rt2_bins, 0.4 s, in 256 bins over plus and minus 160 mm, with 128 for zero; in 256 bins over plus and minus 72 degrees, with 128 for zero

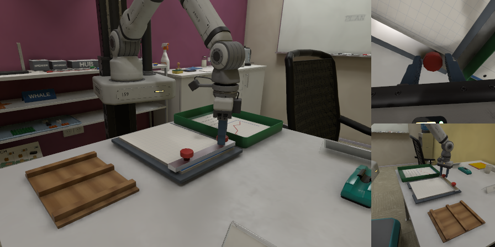R 674 98 61, 0 0 -100, -75 66 0, 41. Base. Camera 1188 -300 318, -83 45 -32, 47 88 1

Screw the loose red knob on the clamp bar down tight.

0 128 128 128 128 128 219 160 128 128 128
